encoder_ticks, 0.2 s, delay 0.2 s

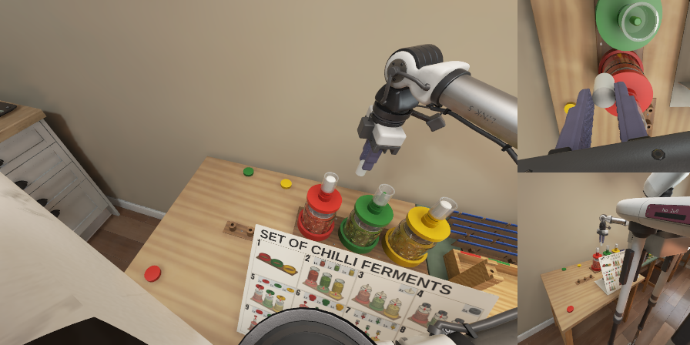R joints 53 110 -82 104 -69 92 -61, 716 19 292, 1 1 -100, -92 -40 -1, 22. Torso joints 679. Base. Camera 239 41 671, 59 35 -73, 51 -86 0
2653,3301,1113,3232,1263,3091,1354,22,679,0,0,2048

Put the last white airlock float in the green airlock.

2767,3293,1146,3267,1268,3115,1284,17,679,0,0,2048
